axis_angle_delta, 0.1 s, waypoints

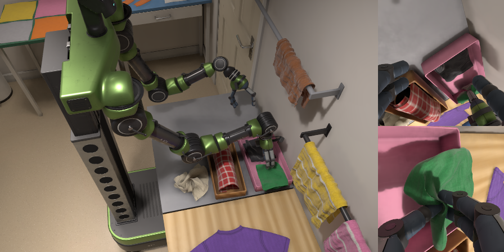R 654 -251 88, 6 -62 -78, -6 -79 62, 0, tips 0 -7 145, 12 5 147, -12 6 147. L 624 69 172, 17 -46 -87, 78 -48 41, 80, tips 0 49 145, 12 -48 147, -12 -49 147. Base. Camera 183 -943 1397, 9 60 -79, 98 -19 -3

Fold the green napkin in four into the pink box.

right position: 0.3 1.8 -2.0; rotation: 0.91 -0.09 0.40 3.9; thumb: 0.0 2.6 -1.6; index: 0.0 -2.1 -1.1; middle: 0.0 -2.2 -1.2
left position: 0.0 0.0 0.0
